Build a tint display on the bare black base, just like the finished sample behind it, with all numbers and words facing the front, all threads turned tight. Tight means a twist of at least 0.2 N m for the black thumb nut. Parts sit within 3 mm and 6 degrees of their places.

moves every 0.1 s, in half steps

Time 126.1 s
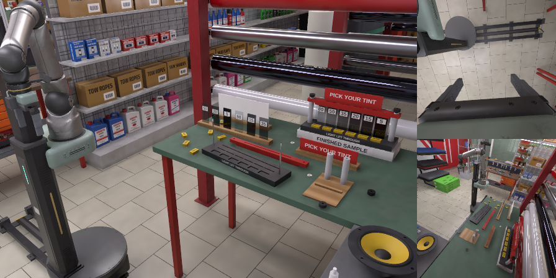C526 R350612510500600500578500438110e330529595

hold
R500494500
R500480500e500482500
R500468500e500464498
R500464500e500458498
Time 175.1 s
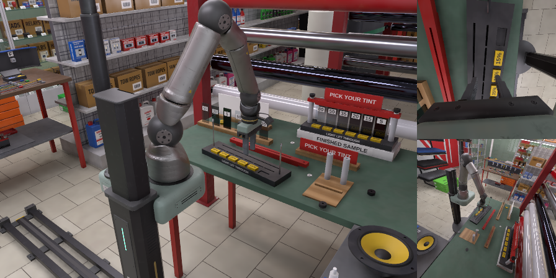C526 R534663559500600500441500419040e503530519

R474470623499448502500
R474474623500444500500
R474474623500440500500e530524543
R474476623500436500500e538532545
R477476623502434501500
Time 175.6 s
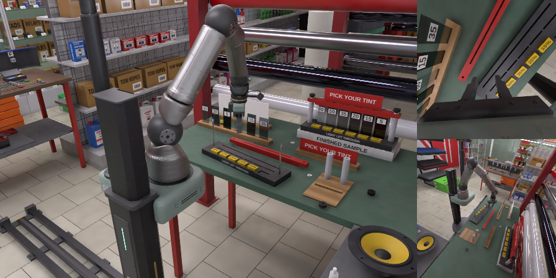C526 R526655593500600499490499400040e509536531

R474474623502432501500
R472474622502432501500
R473476625502432501500
R474476623501432498500e524558574
R474476623501432498500
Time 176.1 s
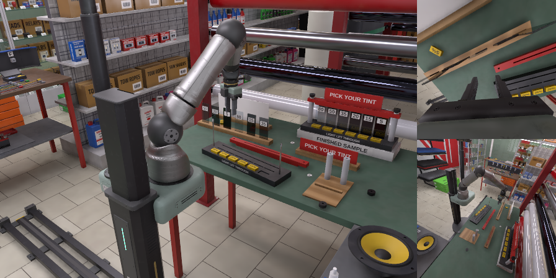C526 R519648627499600499552500415040e516549549

R474476623502434501500
R475482621502438501500
R476500613503444499500
R478518602501450498500
R483544586501458498500
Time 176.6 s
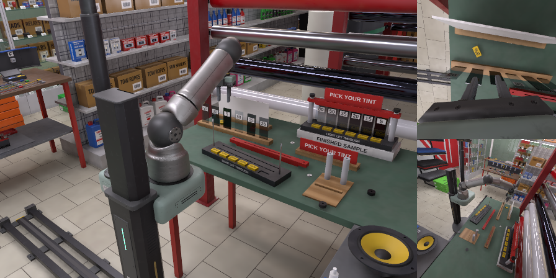C526 R511645662499600499593500462040e513569574

R485566571503462499500e483582565
R490586548503464499500
R495596530503468499500
R499582516503476499500
R500556507500486500500
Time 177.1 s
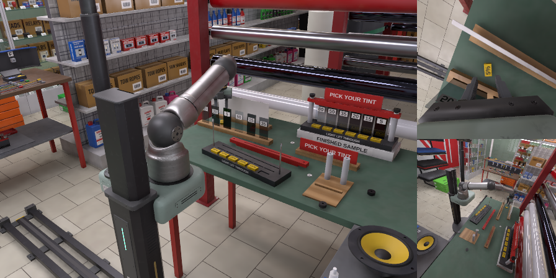C526 R509667674500600500600500493040e510588586

R502528501500494500500
hold
hold
hold
R504516500500506500500
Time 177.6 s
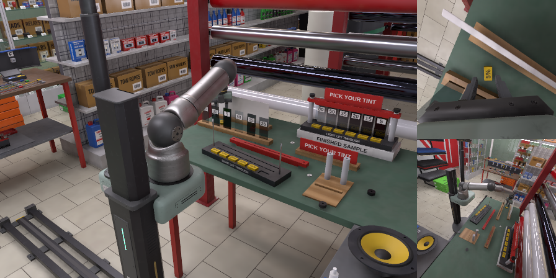C526 R509671674500600500600500496040e510590587

R508532503500512500500
R506542502500510500500
R502536501
R500524500
hold
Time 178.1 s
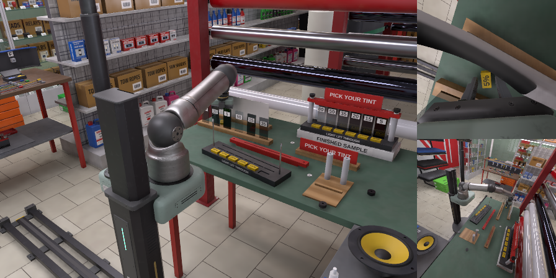C526 R510680675500600500599500490040e510594588

hold
R500500500500500500460
hold
hold
hold
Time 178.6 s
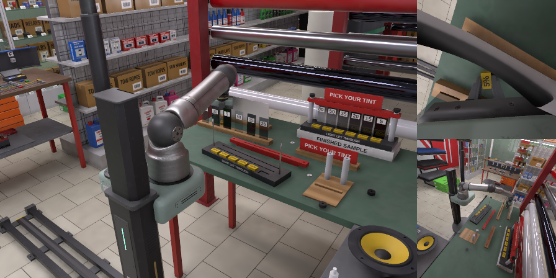C526 R510680675500600500599500490021e510594588

hold
hold
R500478500501504498500e505492496
R500452500501508498500
R503416492500518500500
R505392484500528500500
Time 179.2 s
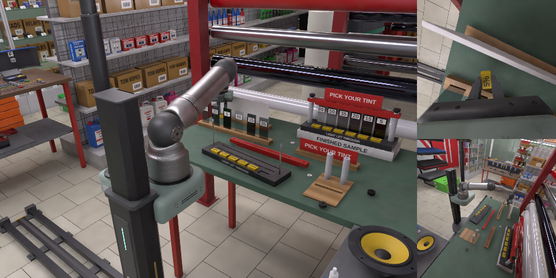C526 R510670674500600500598500483021e511589586

R510384469499534497500
R513396454499536497500e512420451
R516420437498538499500
R521444423498538499500
R525470405499542497500
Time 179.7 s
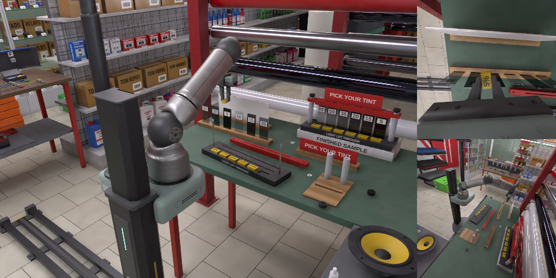C526 R514645660503600500587498450021e514566572

R529490391499548497500
R533508381499554497500e511432412
R533518377499558497500e503440417
R533522374497560498500e493442422
R533522374497560498500e484446428
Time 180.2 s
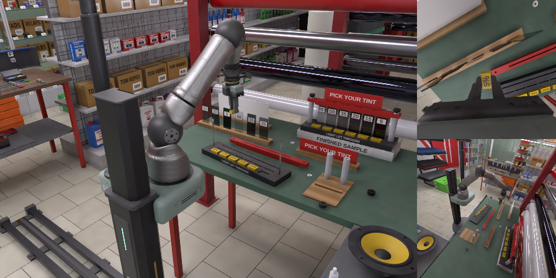C526 R523647627505600498550495414021e515547548

R532522376497562498500e480452435
R531522373497562498500e478458438
R533522374495560497500e476464444
R532522376497560498500
R532522376496558500500
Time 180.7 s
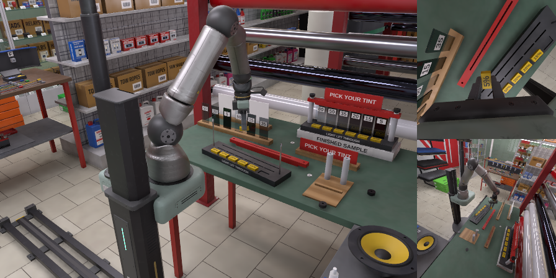C526 R532653589504600491488492401021e508536532

R531522373496556500500
R532522376496554500500
R532522376496550500500e492488457
R532524376496546500500e499494457
R530530379496542500500e506498461
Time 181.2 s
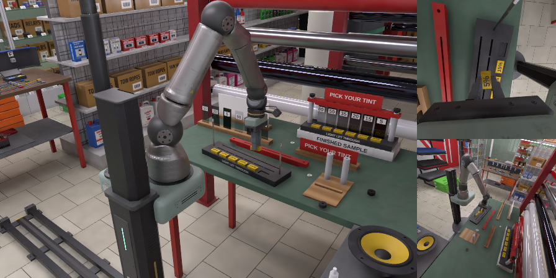C526 R540659558499599487447489416021e505532519

R527540387496536500500
R525548402497530501500
R515546439498520499500
R506538473498510499500
R502524494
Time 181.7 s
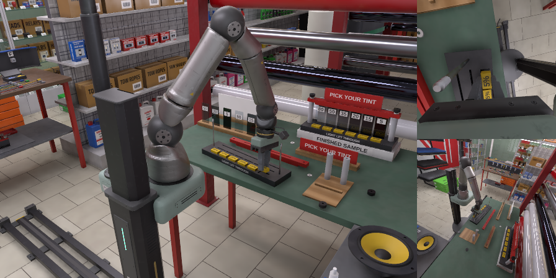C526 R545671537496599486428487431021e512535515

hold
hold
hold
hold
R502506501
R502510501
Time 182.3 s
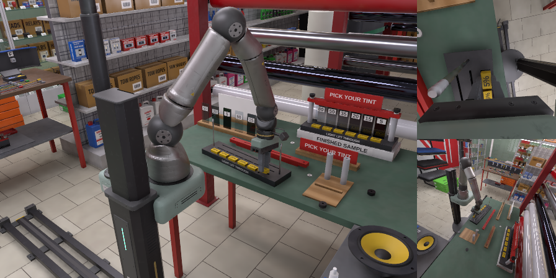C526 R545672537496599486428487431021e513536515

R500508504
R498504506503500499500
R501506503517500496500
R500510500529500492500
R502510501520500494500
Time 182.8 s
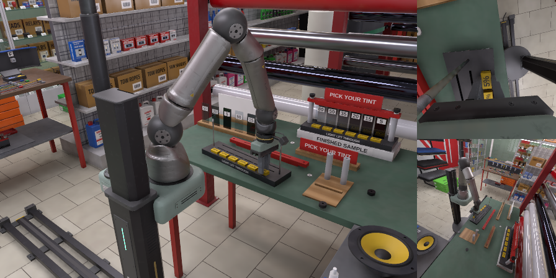C526 R545674537499600497428497430021e513536511

hold
R501500503503500499500
hold
hold
R501500503500500500513
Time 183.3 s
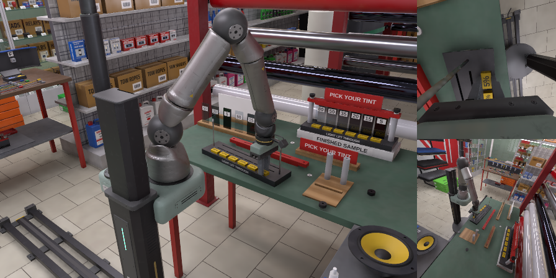C526 R545675537500600500428500430021e513536510

hold
hold
hold
hold
hold
R500482500
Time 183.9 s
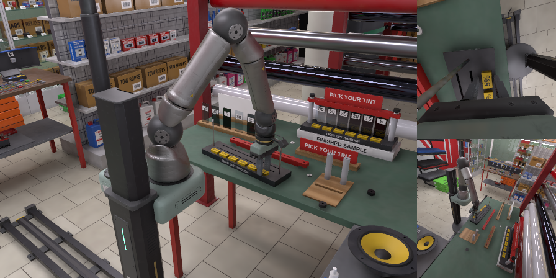C526 R545675537500600500428500430034e513536510

R497462505500500500494
R486446522500498500500e457474489
R475438546
R462442571500498500500
R450456594500496500500
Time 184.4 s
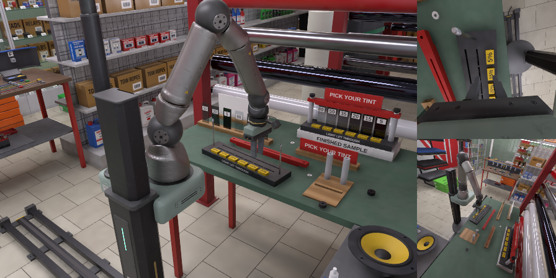C526 R539660550500600500429500429028e501529510

R446470603
R447478606501496503500
R447484609501496503500e500504540
R451486611500496500500e508510543
R454486613500496500500e512512548
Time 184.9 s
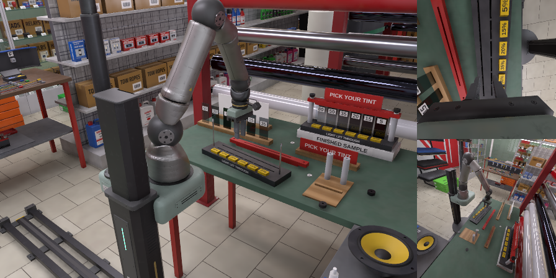C526 R524654579500600500432500427028e498529523

R460486615500496500500e515516555
R469486616500494500500e520522558
R473486618e521528561
R479486619502496501500e523532564
R485486621503496499500e521536568
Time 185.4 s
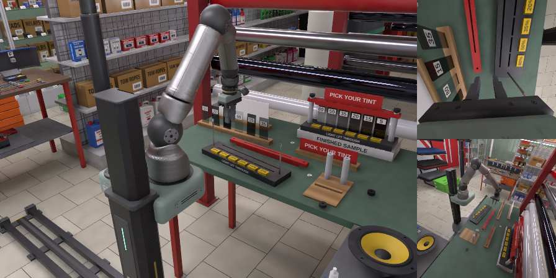C526 R517650612499600500435499424028e503535539

R490486619501496498500e519542571
R492486621500496500500
R493486619500496500500
R492488609
R495490582503498499500
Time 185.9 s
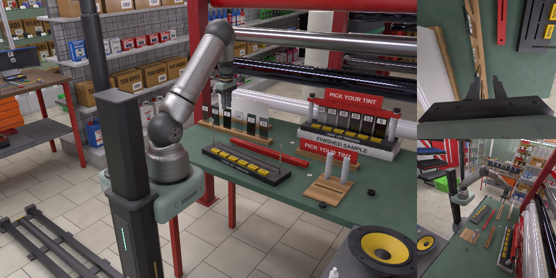C526 R514647643500600499437499422028e506549560

R498494551
R499496523
hold
hold
hold
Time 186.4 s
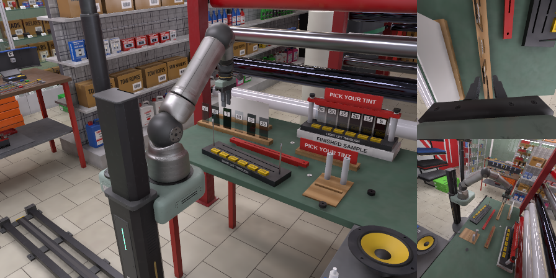C526 R514646648500600500438500422028e506552565

R503522502
R508544503
R506554502e516526515
R502546501
R500530500
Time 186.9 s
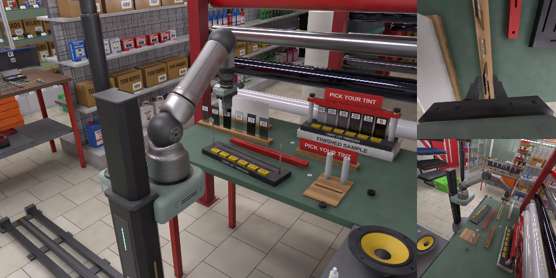C526 R515656648500600500438500422028e509557567

hold
hold
R500500500500500500472
hold
hold
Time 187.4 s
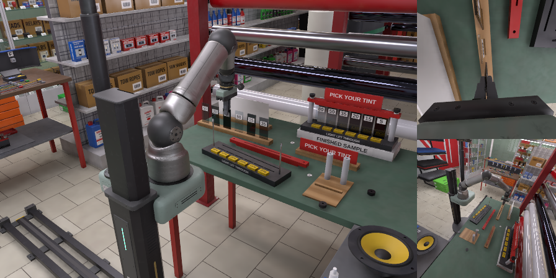C526 R515657648500600500438500422003e509557568

hold
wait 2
R500480500
R501458498
R501434491
R502420478
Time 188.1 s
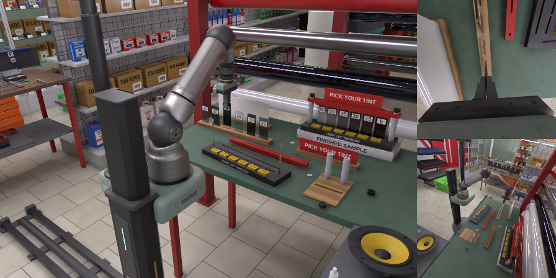C526 R515647647500600500438500422003e507553565

R506422449500502500500e492448442
R510438421499504502500
R513462394499504502500
R513482378498504499500
R517498369498504499500
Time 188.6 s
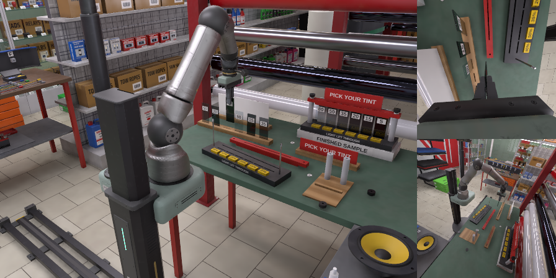C526 R518635621500600500435501424003e502537544

R522508369499504502500
R528512371499504502500e469462421
R534510372499506502500e468468427
R541510372e464474437
R548512376498504499500e467480448
